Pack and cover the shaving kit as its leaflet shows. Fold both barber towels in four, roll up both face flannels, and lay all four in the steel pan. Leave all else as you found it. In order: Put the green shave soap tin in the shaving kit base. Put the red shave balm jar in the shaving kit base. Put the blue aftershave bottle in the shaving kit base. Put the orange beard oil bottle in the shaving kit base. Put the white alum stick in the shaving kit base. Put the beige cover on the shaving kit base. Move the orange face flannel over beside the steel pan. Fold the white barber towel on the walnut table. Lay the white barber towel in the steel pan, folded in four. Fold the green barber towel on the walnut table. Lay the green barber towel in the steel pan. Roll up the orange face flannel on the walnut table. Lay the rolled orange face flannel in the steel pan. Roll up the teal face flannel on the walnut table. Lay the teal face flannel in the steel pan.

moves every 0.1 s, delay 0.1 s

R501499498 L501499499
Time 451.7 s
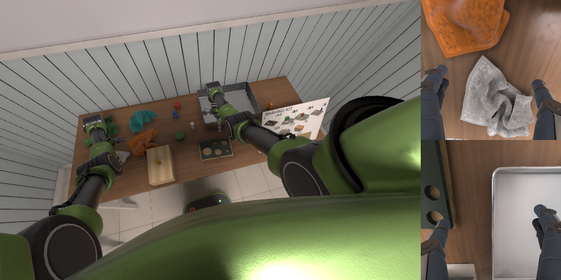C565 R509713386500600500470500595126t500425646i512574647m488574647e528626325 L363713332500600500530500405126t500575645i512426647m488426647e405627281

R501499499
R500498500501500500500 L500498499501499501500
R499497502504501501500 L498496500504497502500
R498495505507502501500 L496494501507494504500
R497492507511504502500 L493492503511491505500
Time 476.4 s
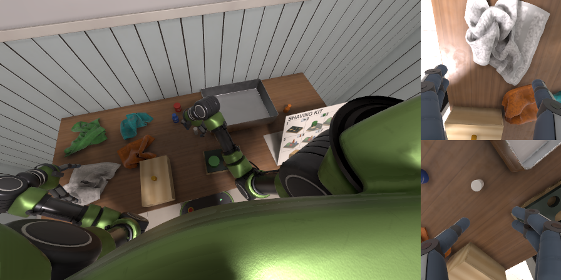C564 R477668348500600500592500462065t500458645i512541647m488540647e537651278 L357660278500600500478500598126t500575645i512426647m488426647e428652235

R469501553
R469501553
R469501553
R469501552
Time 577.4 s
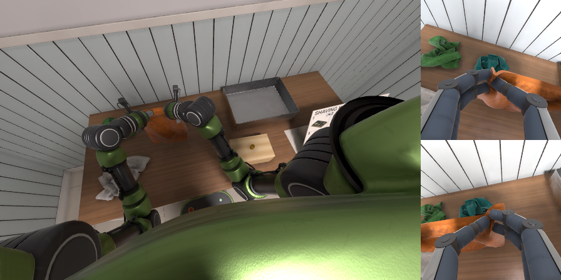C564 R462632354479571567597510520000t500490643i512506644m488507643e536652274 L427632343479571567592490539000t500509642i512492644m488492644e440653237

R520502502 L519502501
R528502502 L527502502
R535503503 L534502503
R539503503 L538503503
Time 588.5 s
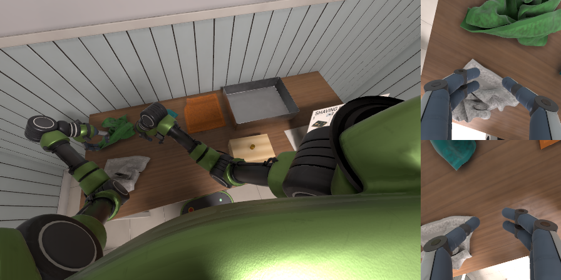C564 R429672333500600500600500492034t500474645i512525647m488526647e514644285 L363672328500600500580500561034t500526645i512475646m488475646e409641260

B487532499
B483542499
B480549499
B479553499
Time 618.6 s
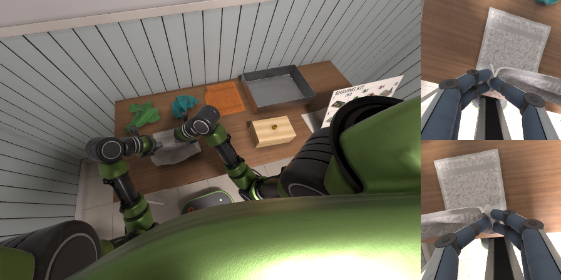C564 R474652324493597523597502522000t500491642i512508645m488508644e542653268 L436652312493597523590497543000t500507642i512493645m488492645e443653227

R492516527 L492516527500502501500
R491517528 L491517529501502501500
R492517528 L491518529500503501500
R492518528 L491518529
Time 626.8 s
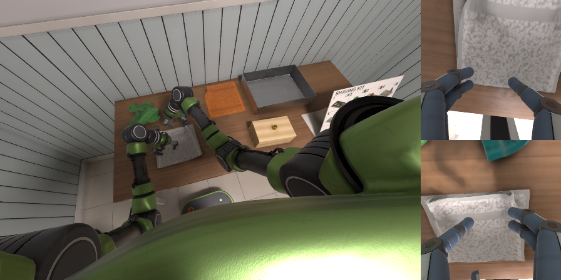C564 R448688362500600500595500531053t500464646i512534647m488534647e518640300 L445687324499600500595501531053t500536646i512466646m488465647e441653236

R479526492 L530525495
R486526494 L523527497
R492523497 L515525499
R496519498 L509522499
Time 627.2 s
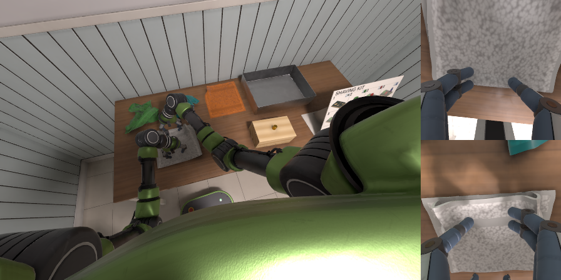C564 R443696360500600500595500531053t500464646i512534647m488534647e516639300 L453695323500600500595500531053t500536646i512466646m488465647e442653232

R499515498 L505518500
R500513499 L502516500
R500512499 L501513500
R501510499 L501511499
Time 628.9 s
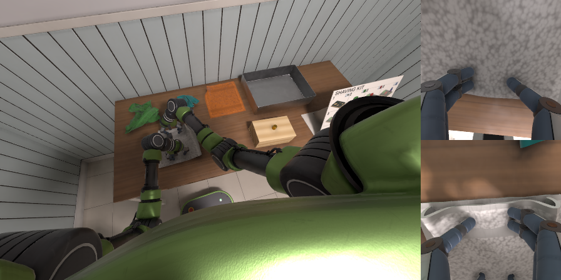C564 R442702361500600500595500531044t500470644i512532646m488531646e515639301 L454702323500600500595500531046t500531645i512468646m488468646e442653232

Rt500508499i500491499m500492499 Lt500492499i500509499m500509499
Rt500501501i500496501m500497501 Lt500498501
Rt500496502i500501501m500502501 Lt500504502i500499501m500499501
Rt500490503i500506502m500506502 Lt500510503i500494502m500494502
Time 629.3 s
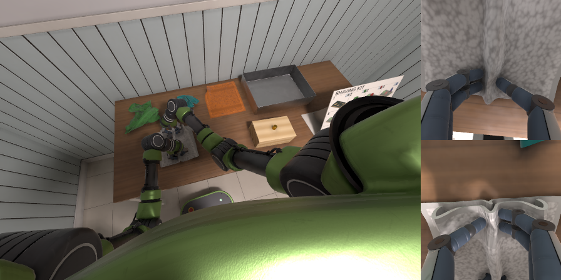C564 R442702361500600500595500531018t500484642i512519644m488519644e515639300 L454702323500600500595500531019t500516642i512480644m488480644e442653231

Rt500487503i500510502m500510502 Lt500513503i500491502m500491502
R501501499t500488503i500510502m500510502 Lt500512503i500490502m500490502
Rt500490502i500510502m500509502 Lt500510502i500490502m500490502
R501502499t500492501i500508501m500507501 Lt500508502i500492502m500492502
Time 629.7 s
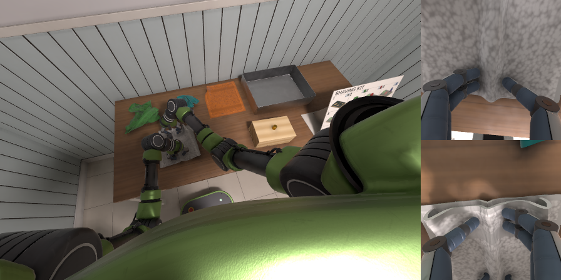C564 R442702361500600500595500531037t500472645i512526646m488526646e515639301 L454702323500600500595500531036t500527645i512474645m488474645e442653232

Ri500507501m500506501 Lt500507501i500493502m500493502
Rt500499500i500503501m500502501 Lt500502500i500497501m500497501
Rt500509498i500494499m500494499 Lt500491498i500506499m500506499
Rt500518495i500487497m500487497 Lt500481495i500513497m500513497
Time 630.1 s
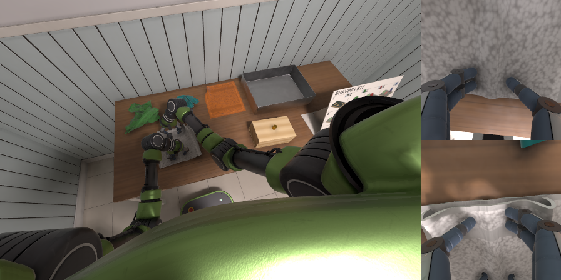C564 R442702361500600500595500531045t500468646i512530646m488530646e515639301 L454702323500600500595500531044t500532646i512471647m488471646e442653232

Rt500524492i500482495m500482495 Lt500476492i500517495m500517495
Rt500519494i500485496m500485496 Lt500481493i500516496m500515496
Rt500510497i500490498m500490498 Lt500491498i500509499m500509499
Rt500503500i500495500m500495500 Lt500498501i500504500m500504500
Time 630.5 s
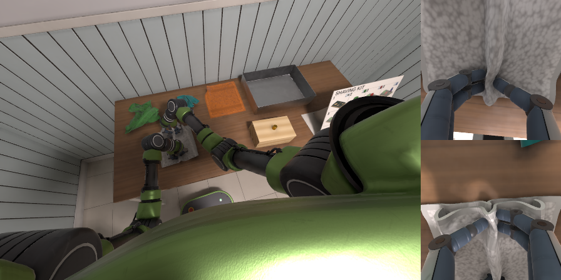C564 R442703360500600500595500531010t500488640i512515643m488516643e515639300 L454703323500600500595500531010t500511639i512485643m488485643e442653231

Rt500499502i500499501m500499501 Lt500502502i500501501m500501501
Rt500493503i500504502m500504502 Lt500507503i500495502m500495502
Rt500489505i500508503m500508503 Lt500511504i500492503m500492503
Rt500489504i500509503m500508503 Lt500511504i500491503m500491503
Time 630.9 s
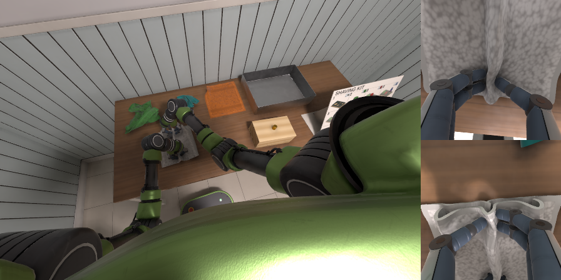C564 R442702361500600500595500531015t500484642i512516644m488516644e515639301 L454702323500600500595500531015t500516643i512484644m488484644e442653231

Rt500491503i500509502m500508502 Lt500510503i500491503m500491503
Rt500495502i500505502m500505502 Lt500506502i500494502m500494502
Ri500504502m500504501 L500503499
Rt500503499i500499500m500498500
Rt500510497i500494499m500493499 Lt500497499i500501500m500501500
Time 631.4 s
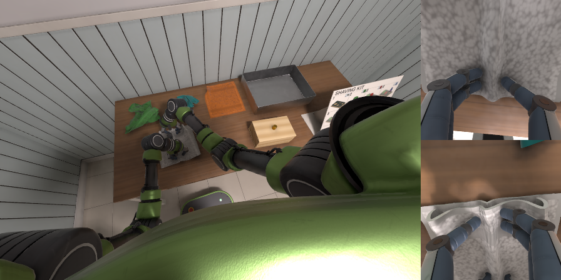C564 R442702361500600500595500531029t500476646i512522646m488522646e515639301 L454702323500600500595500531029t500524646i512479646m488479646e442653232

Rt500513495i500491497m500490497 Lt500492498i500505499m500505499
Rt500510497i500493498m500492498 Lt500488496i500508498m500508498
Rt500506499i500494499m500494499 Lt500487496i500510498m500509498
Lt500484494i500513496m500513496
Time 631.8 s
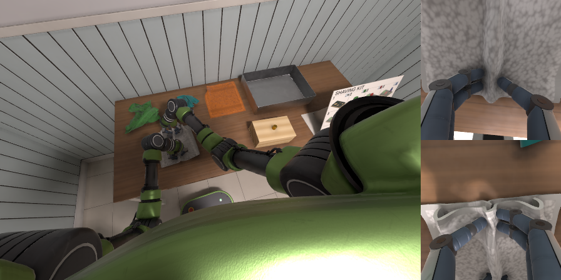C564 R442702361500600500595500531013t500485643i512516644m488515645e515639301 L454702323500600500595500531014t500515643i512484645m488484645e442653232

Rt500505499i500495500m500495499 Lt500487495i500512496m500512496
Rt500511496i500491498m500490497 Lt500488495i500511496
Rt500513495i500489497m500489496 Li500510497m500510497
Rt500515493i500488495m500487495 Lt500488495i500511497m500511497
Rt500515493i500488495m500487495
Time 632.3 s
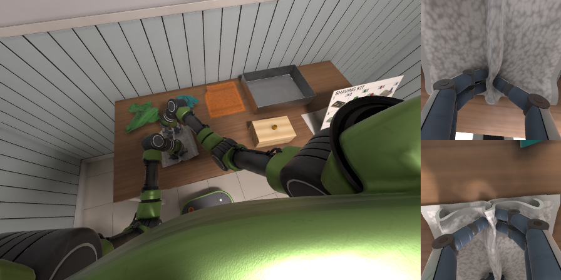C564 R442702361500600500595500531008t500488643i512513645m488513645e515639301 L454703323500600500595500531006t500511642i512488644m488488644e442653232

Rm500487495 Li500511496
Lt500487494i500511496m500511496
Lt500486494
hold
Li500511496
hold
R501502499 Li500512496
hold
Lm500512496
hold
hold
Li500512495
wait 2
R500500499 L501500499
R500496499 L501497499
R501488499 L501490499
R501479500 L501481499
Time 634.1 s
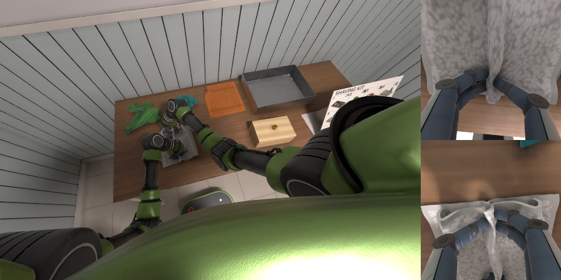C564 R442701360500600500595500531007t500489643i512512644m488513645e515639300 L454702323500600500595500531005t500511642i512489645m488489645e442653232

R502469501i500489496 L502472500t500485493
R503461501 L502465501
R504457502 L504461501
R505455503m500488496 L505459502
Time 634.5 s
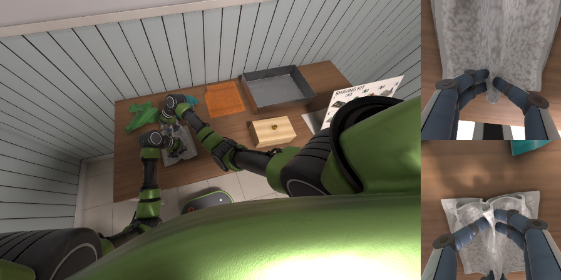C564 R443691361500600500595500531006t500489643i512512644m488512645e516639300 L454692323500600500595500531005t500511642i512489645m488490645e442653233

R506454504i500489496 L505459503
R507454505 L505459504
R509457507500501500500m500487495 L506459505
R513461509499502501500t500515493 L508461505499501501500
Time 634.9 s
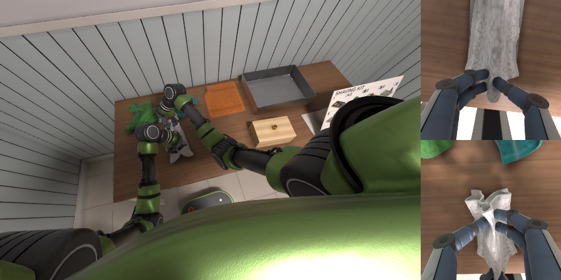C564 R444677362500600500595500530006t500488643i512512644m488512645e515638302 L456679325500600500595500531005t500511642i512489645m488490645e442653238

R520469512499504503500 L512465508499502502500
R527476515499506504500i500488496 L517470511499503504500
R533483519499508505500 L523477516498505506500
R537488521498510506500 L528482520498506507500
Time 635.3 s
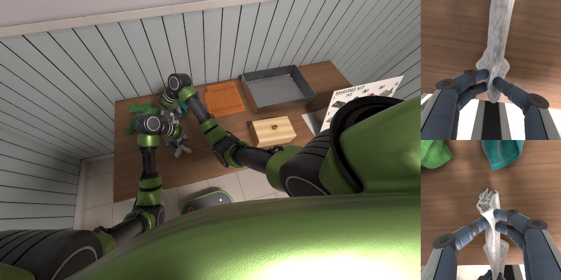C564 R451668367496600499597504525006t500488643i512511645m488512645e519639304 L460669328496600500596504528005t500511642i512489645m488490645e443652246

R539490522498510507500 L531486523498507508500
R540491522498511507500 L533488524499508508500m500512495
R541491522499511507500 L533489524500508509500
R541492521499511507500 L533489524500508509500t500486494
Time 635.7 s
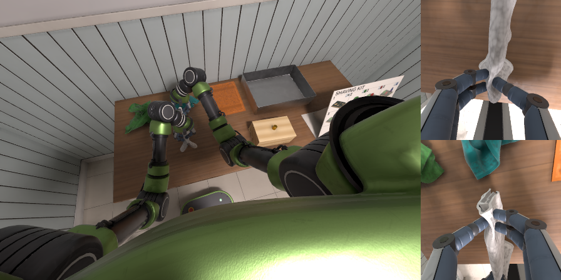C564 R462666373489599498598511515006t500488643i512511645m488511645e523640305 L468666335489599498597512521004t500511642i512489645m488489645e446650255

R541492521500511508500 L532489525501509509500
R540491521500511508500 L530489525501509509500i500513495
R540491521500511508500 L527489525502511510500
R540491521500512508500 L524489525502512510500t500486494
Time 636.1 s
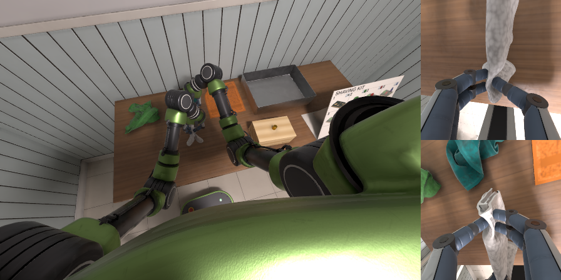C564 R474663380481598500598519504005t500488643i512511644m488511645e530641305 L478663343478598500597522512004t500510642i512489645m488489645e452645265

R540491521500514509500 L520489526503514511500
R540491521501516509500 L517490526503515511500
R540491521502517510500 L516490526504516511500m500513495
R540491520502518510500 L515490527504516511500i500514494
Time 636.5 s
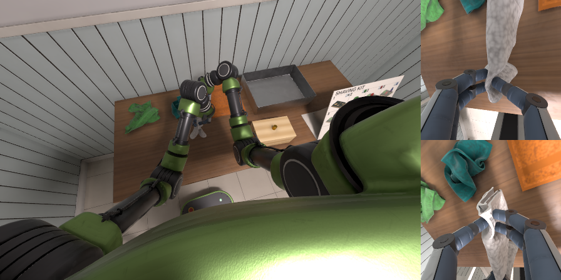C565 R488660388470595504594530487005t500488643i512510644m488511645e538643304 L484659352466594508594534497004t500509642i512488646m488489645e459639276

R539490520503519511500 L515489527505517510500
R539490520503519511500 L514489528505517510500
R538490519504519511500 L514490528506517510500t500486493
R538490518504519511500 L514490528507517509500
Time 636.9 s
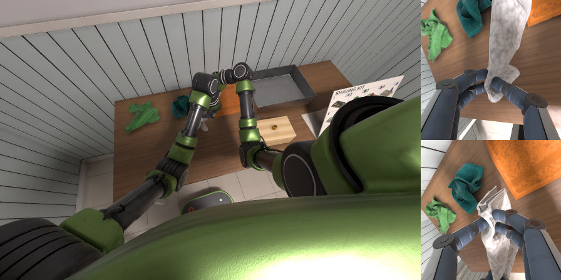C565 R500658395461591514586541470005t500488643i512510644m488511645e544645301 L489656362458589519587545482003t500509642i512489646m488490645e465634281

R537490517505519510500 L514490528507517509500
R537490516505520510500 L512489527507517508500t500486494
R536490514506520509500 L510488525507517507500
R534489512506520509500 L508488522506518506500
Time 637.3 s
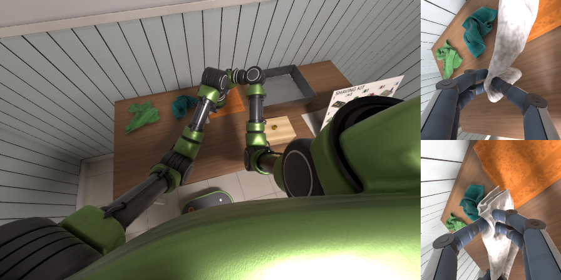C565 R510655400456586525574551457005t500488643i512510644m488511645e547646298 L492654370455584531580554472003t500509642i512489646m488490645e468630284

R531488509506520507500 L506487520505519505500m500513494
R529486506506521506500 L504487519505519505500i500515494
R527486503506521506500 L504487519505519505500
R525485501506521505500 L504487519505519505500
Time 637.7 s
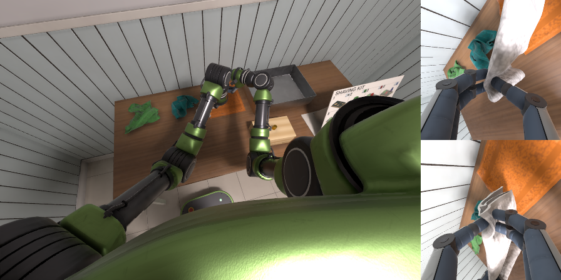C565 R520651404456580540559559446005t500489643i512510644m488511645e549648292 L495650377458579545570560460003t500509642i512489646m488490645e470628287

R523485500506521505500t500515493 L504487519505520504500
R522485500506521504500 L505487519505520504500t500486493m500514494
R522485499506522504500m500487495 L505486520505520504500
R521485498506522503500 L506486520505519504500
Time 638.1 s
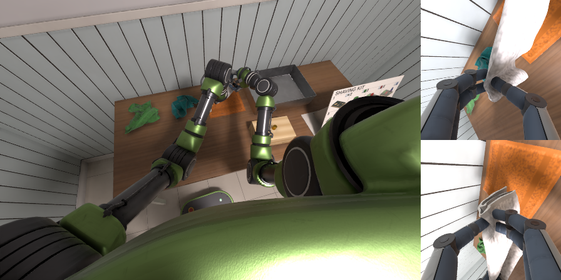C564 R528647405463575554543566438004t500489643i512510645m488511645e549650285 L496646384465574557557565450002t500509642i512489646m488490645e471626289

R520485498506521503500 L506486520505519503500
R519485498507521503500t500515493 L506487519505519503500
R516486498506519502500i500489495 L505488518505517502500
R513487498506516502500 L505490516505515502500
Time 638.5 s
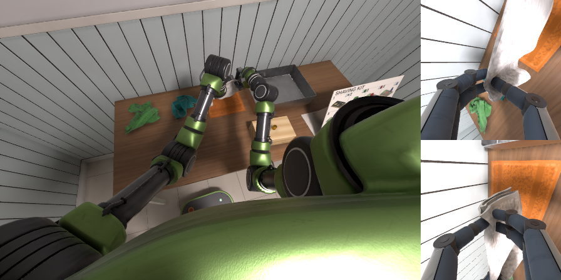C564 R535643405474571566526571434004t500489643i512510645m488511645e548652279 L499642391475570567544570443002t500509642i512489646m488490645e471624291

R510490498505512501500 L503492511504511501500
R507493498503508501500 L502495507502507501500
R503496498502505500500 L501497503501504501500
hold
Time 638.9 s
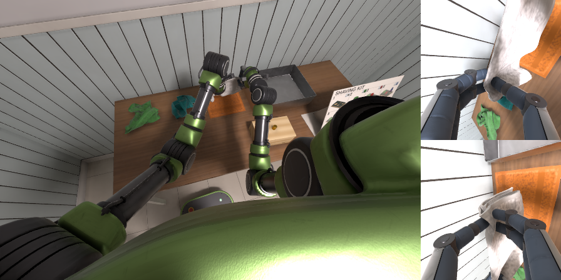C564 R538640405482567572516574435004t500489643i512510645m488511645e548652275 L501640395483567572536572441002t500509642i512489646m488490645e471622292

hold
hold
hold
hold
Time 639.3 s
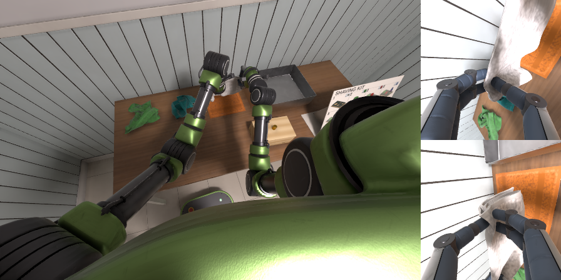C564 R538640405483567573516574435004t500489643i512510645m488511645e547652275 L501640396483567572535573441002t500509642i512489646m488490645e471622293

hold
hold
hold
B501498500
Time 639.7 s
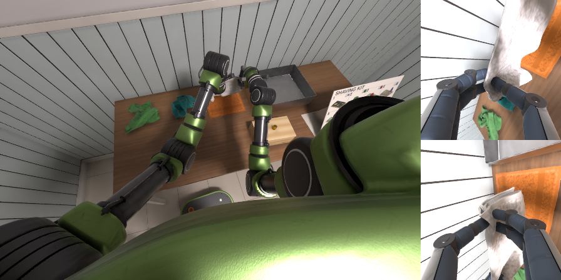C564 R538640405483567573516574435004t500489643i512510645m488511645e547652275 L501640396483567572535573441002t500509642i512489646m488490645e471622293

B504491500
L499499499 B508482500
B513472500
B517463500
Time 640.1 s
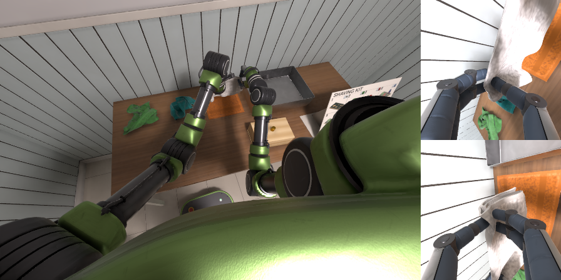C564 R539639405484567573516575435004t500489643i512510645m488511645e549653276 L501639396483567572535573441002t500509642i512489646m488490645e472622294

B520455499
B522450499
B524446500
B526442500
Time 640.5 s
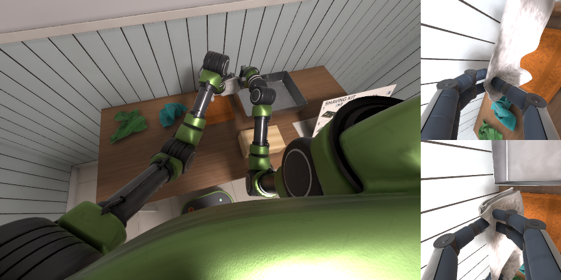C565 R538640405483567572516574435004t500489643i512510645m488511645e545652273 L501640396483567572535573441002t500509642i512489646m488490645e468622291

B527441499
B526442499
B525444500
R499498498 B524446500
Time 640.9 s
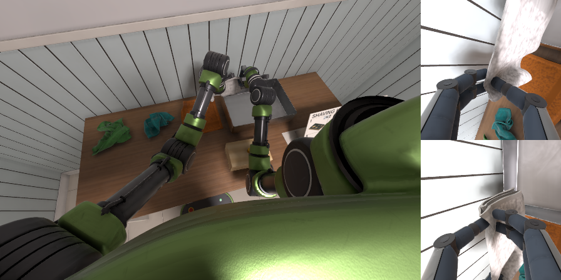C565 R538640405483567572515574435004t500489643i512510645m488511645e545652272 L501640396483567572535573441002t500509642i512489646m488490645e468622290

B522452500
B518459500
B515467499
B511475499
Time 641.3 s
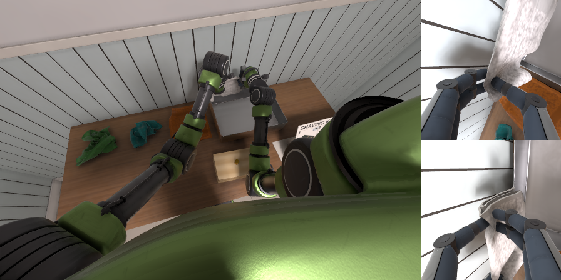C565 R538640404483567572515574435004t500489643i512510645m488511645e545652272 L500640395483567572535573441002t500509642i512489646m488490645e468622290

B507485500
hold
hold
L498498497 B500500500
